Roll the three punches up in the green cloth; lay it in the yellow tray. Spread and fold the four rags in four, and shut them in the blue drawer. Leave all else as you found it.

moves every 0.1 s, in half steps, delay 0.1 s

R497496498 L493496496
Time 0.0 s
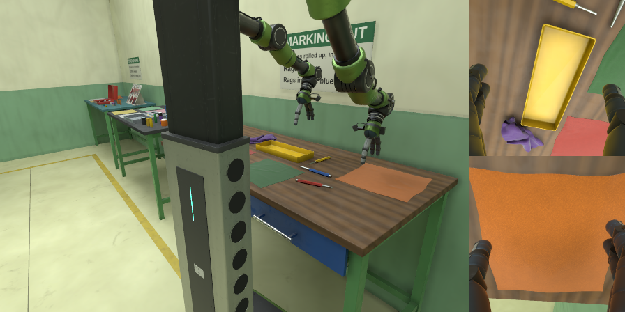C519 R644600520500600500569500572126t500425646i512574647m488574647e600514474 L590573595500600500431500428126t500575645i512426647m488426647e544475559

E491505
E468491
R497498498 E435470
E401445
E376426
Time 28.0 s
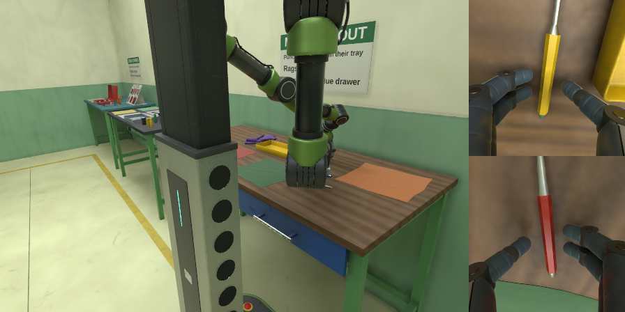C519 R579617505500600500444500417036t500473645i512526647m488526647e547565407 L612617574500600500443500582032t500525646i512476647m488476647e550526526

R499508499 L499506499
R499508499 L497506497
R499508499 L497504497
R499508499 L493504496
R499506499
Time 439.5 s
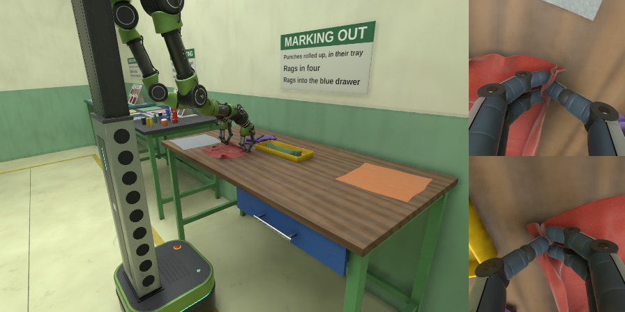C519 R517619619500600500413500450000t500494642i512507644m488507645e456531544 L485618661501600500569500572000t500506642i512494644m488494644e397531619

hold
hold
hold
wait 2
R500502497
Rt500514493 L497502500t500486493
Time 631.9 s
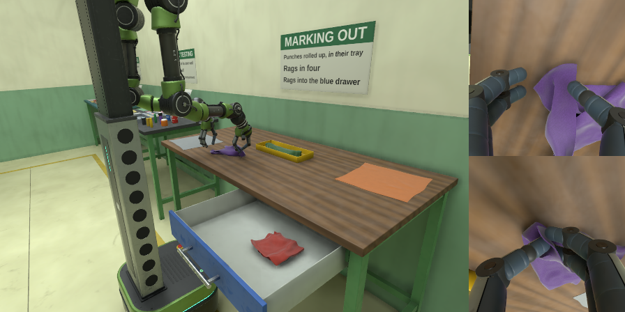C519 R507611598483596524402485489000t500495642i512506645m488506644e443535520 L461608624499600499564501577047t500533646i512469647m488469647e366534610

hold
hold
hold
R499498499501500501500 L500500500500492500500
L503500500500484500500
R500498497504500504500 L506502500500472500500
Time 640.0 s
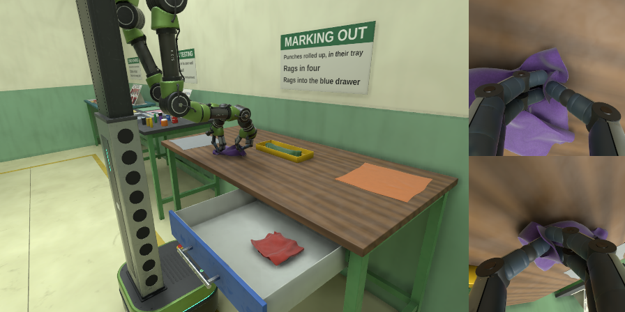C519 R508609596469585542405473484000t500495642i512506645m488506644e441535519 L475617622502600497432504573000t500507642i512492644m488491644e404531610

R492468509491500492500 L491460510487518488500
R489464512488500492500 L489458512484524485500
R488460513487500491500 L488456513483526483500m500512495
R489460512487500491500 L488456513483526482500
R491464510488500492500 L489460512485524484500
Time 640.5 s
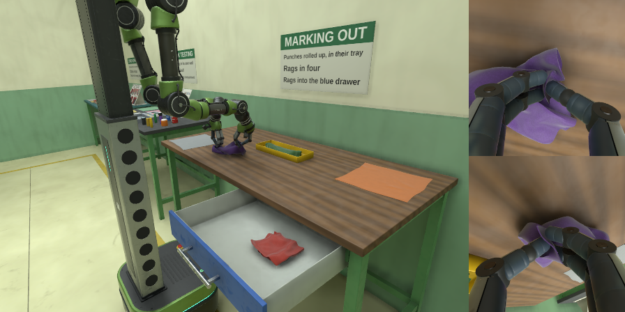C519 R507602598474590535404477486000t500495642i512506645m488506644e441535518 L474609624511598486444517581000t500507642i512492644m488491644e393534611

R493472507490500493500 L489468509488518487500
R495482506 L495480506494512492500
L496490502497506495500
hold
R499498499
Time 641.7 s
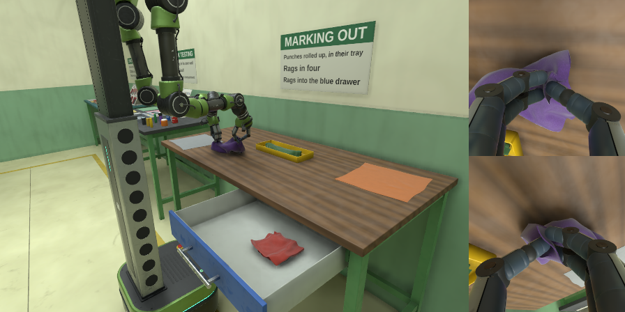C519 R506597599478593531403481486000t500495642i512506645m488506644e440535517 L472603626516597480454525585000t500507642i512492644m488491644e386535611

R477432501498490485500 L490424518501516487500
R476428500498490482500 L488418519502516486500
R476428500498488482500 L488416519502516486500
R476426500496488483500 L490416518502516486500
R476426500496490483500 L490416518502516486500
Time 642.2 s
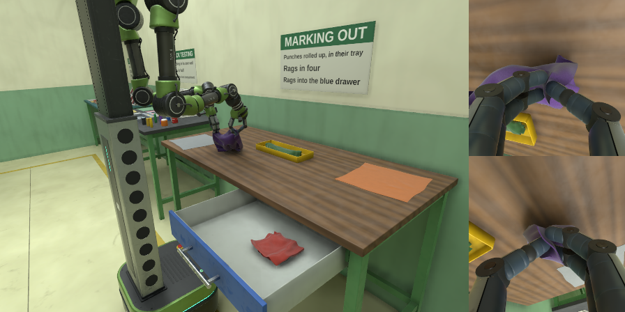C519 R502584599487595528402492480000t500495642i512506645m488506644e437534513 L471588629522595479465528590000t500507642i512492644m488491644e379535610

R476426500498490485500 L490416518502516486500
R477424501498490485500 L488416516505516486500
R477420501498490485500 L488416513506514484500
R477418501496492486500 L486416509506514484500
R479418500498494487500 L485416508508512485500
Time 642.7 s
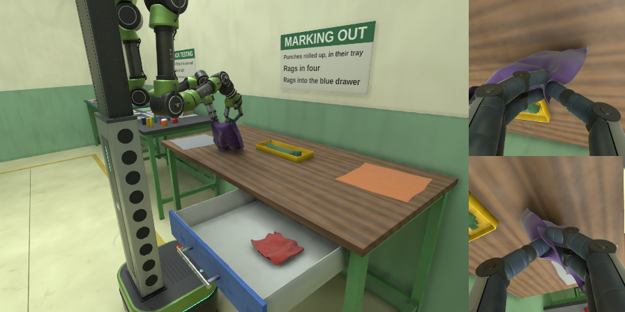C519 R498569599495597526404502473000t500495642i512506645m488506644e437534510 L469571633530593479478528593000t500507642i512492644m488491644e374535609

R479416500498494487500 L486414509508512485500
R479416500498494487500 L486414509508512485500
R479416500498492487500 L486416509508512485500
R479420500498492487500 L486418506508512485500
R482432500499494489500 L488432505508510488500
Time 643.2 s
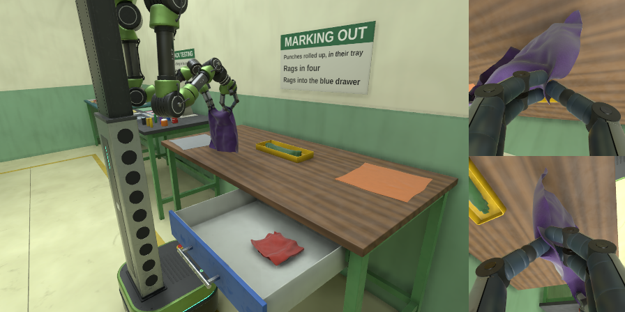C519 R494552599503597524406511469000t500495642i512506645m488506644e439534511 L467554635537591481489525596000t500507642i512492644m488491644e372535608

R484448499500496492500 L490446505507508490500
R490468499 L493468502
hold
hold
hold
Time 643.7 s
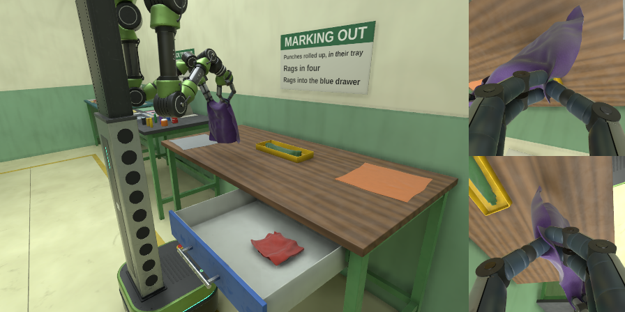C519 R492544600507597524407515467000t500495642i512506645m488506644e440534512 L466546635541589482494522597000t500507642i512492644m488491644e372535608

L499498499
hold
hold
hold
hold
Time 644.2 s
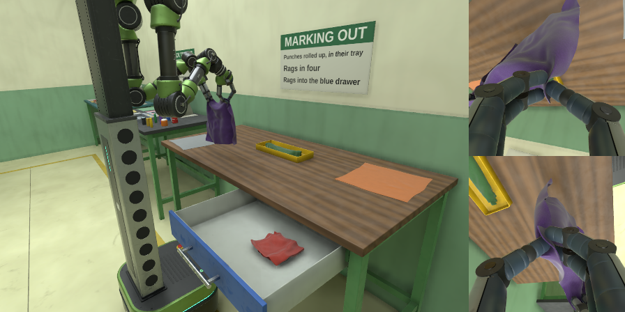C519 R492544600507597524407515467000t500495642i512506645m488506644e440534512 L466546635541589482494522597000t500507642i512492644m488491644e372535608

hold
hold
hold
hold
hold
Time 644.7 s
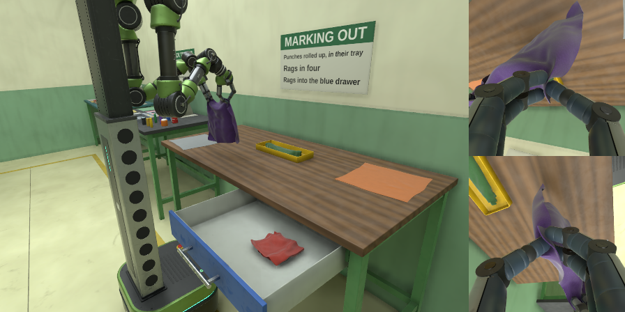C519 R492544600507597524407515467000t500495642i512506645m488506644e440534512 L466546635541589482494522597000t500507642i512492644m488491644e372535608

hold
hold
hold
hold
hold
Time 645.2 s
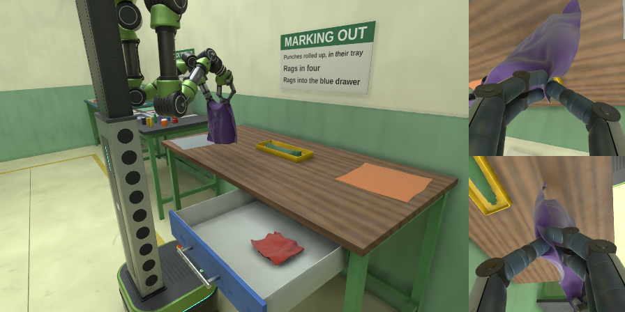C519 R492544600507597524407515467000t500495642i512506645m488506644e440534512 L466546635541589482494522597000t500507642i512492644m488491644e372535608

hold
hold
hold
hold
hold
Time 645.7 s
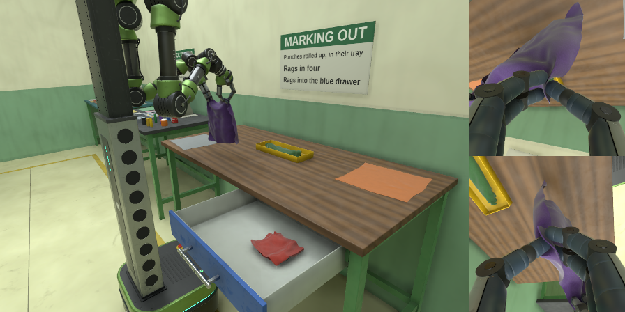C519 R492544600507597524407515467000t500495642i512506645m488506644e440534512 L466546635541589482494522597000t500507642i512492644m488491644e372535608

hold
hold
hold
hold
hold
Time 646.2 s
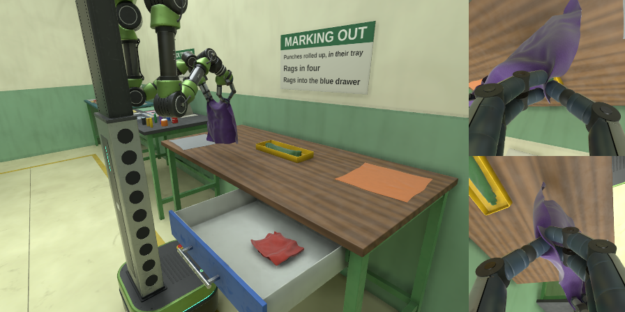C519 R492544600507597524407515467000t500495642i512506645m488506644e440534512 L466546635541589482494522597000t500507642i512492644m488491644e372535608

hold
hold
hold
hold
hold
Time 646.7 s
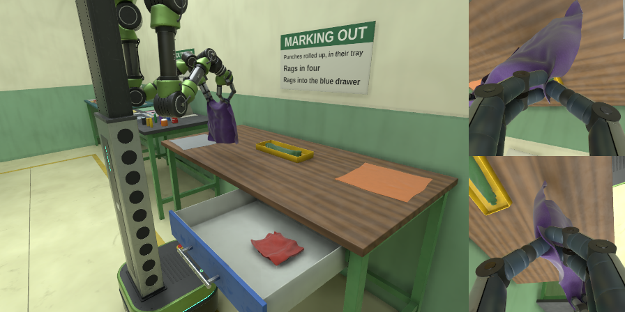C519 R492544600507597524407515467000t500495642i512506645m488506644e440534512 L466546635541589482494522597000t500507642i512492644m488491644e372535608

hold
hold
hold
hold
hold
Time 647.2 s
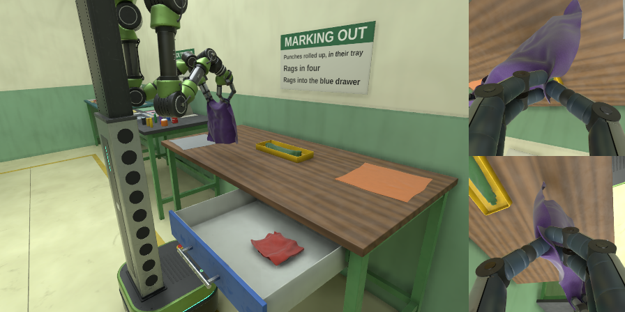C519 R492544600507597524407515467000t500495642i512506645m488506644e440534512 L466546635541589482494522597000t500507642i512492644m488491644e372535608

R493500496 L491502498
R485504492 L481504497
R474510487 L469510496
R467514483 L457514494
R461516481 L450518493
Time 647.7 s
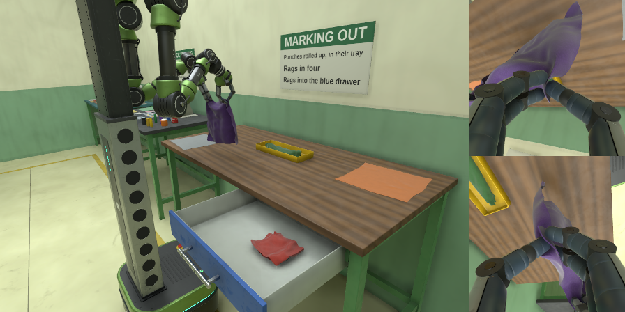C519 R490545599507597524407515467000t500495642i512506645m488506644e439534509 L463547635541589482494522597000t500507642i512492644m488491644e367534607

R456518480 L446518494
R456518480 L446520494
R458520481 L449520494
R467516483 L456516495
R474512487 L466512496
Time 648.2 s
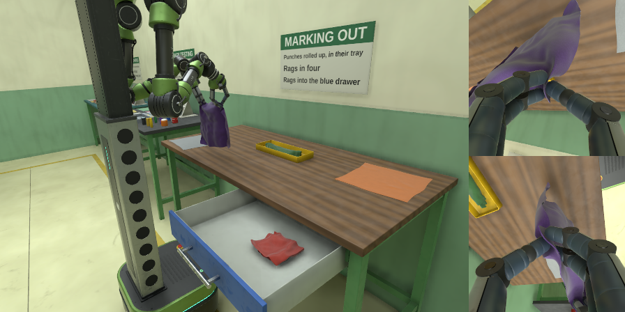C519 R482549595507597524407515467000t500495642i512506645m488506644e438532500 L453551634541589482494522597000t500507642i512492644m488491644e355532603

R484508491 L479506497
hold
hold
hold
hold
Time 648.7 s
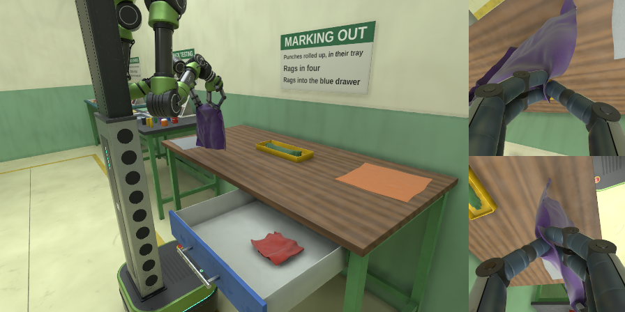C519 R479550594507597524407515467000t500495642i512506645m488506644e438532497 L450552634541589482494522597000t500507642i512492644m488491644e352531601

L499500499
hold
R499498499
hold
hold
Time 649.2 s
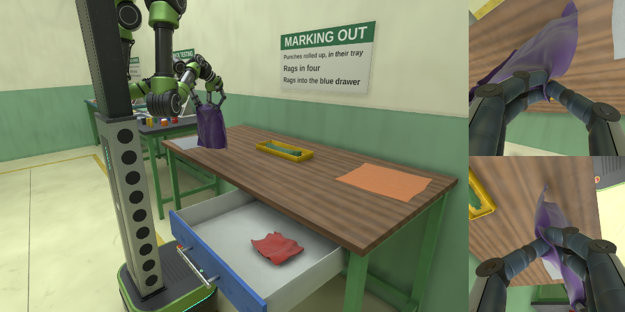C519 R479550593507597524407515467000t500495642i512506645m488506644e438532497 L450552634541589482494522597000t500507642i512492644m488491644e352531601

hold
hold
hold
hold
hold
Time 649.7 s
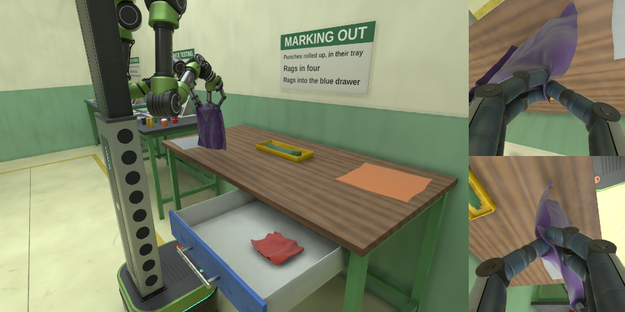C519 R479550594507597524407515467000t500495642i512506645m488506644e438532498 L450552634541589482494522597000t500507642i512492644m488491644e352531601

hold
hold
hold
hold
hold
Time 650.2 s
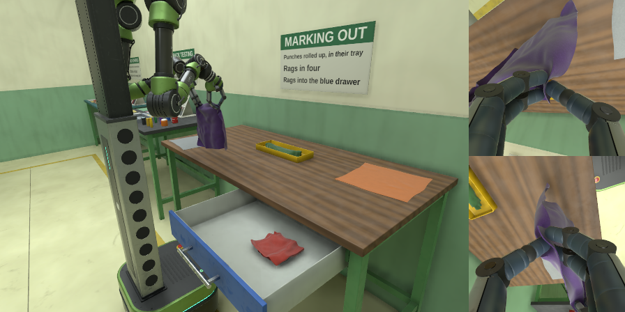C519 R479550594507597524407515467000t500495642i512506645m488506644e438532498 L450552634541589482494522597000t500507642i512492644m488491644e352531601

hold
hold
hold
hold
hold
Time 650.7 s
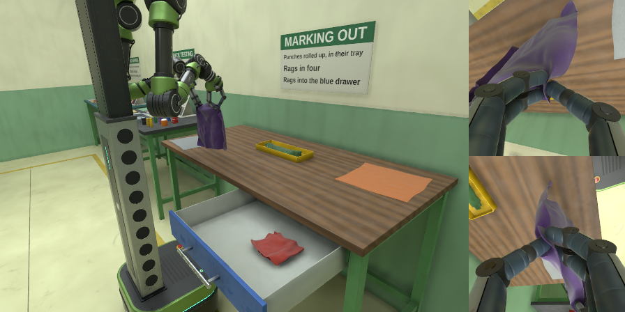C519 R479550594507597524407515467000t500495642i512506645m488506644e438532498 L450552634541589482494522597000t500507642i512492644m488491644e352531601

hold
hold
hold
hold
hold
